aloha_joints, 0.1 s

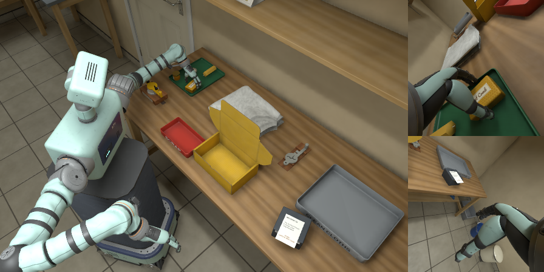R joints 49 104 -23 125 -118 81 -157, 445 -339 285, -1 0 -100, 100 0 -1, 81, tips 13 -10 103, 18 89 104, 3 90 105. L joints -15 46 56 82 116 -109 -30, 231 647 37, 0 0 -100, -93 37 0, 70, tips 13 2 105, 18 -81 105, 4 -80 105. Torso joints 227. Base. Camera 702 -630 1269, -19 59 -78, 96 26 -4
[-0.265, 0.800, 0.974, 1.426, 2.024, -1.908, -0.526, 0.87, 0.013, 0.002, 0.105, 0.018, -0.081, 0.105, 0.004, -0.080, 0.105, 0.857, 1.811, -0.404, 2.177, -2.051, 1.410, -2.732, 1.00, 0.013, -0.010, 0.103, 0.018, 0.089, 0.104, 0.003, 0.090, 0.105, 0.227, 0.000, 0.000, 0.000]

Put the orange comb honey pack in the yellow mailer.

[-0.250, 0.778, 0.966, 1.408, 1.992, -1.894, -0.563, 0.86, 0.013, 0.002, 0.105, 0.018, -0.080, 0.105, 0.004, -0.080, 0.105, 0.856, 1.812, -0.404, 2.178, -2.050, 1.409, -2.731, 1.00, 0.013, -0.010, 0.103, 0.018, 0.089, 0.104, 0.003, 0.090, 0.105, 0.227, 0.000, 0.000, 0.000]
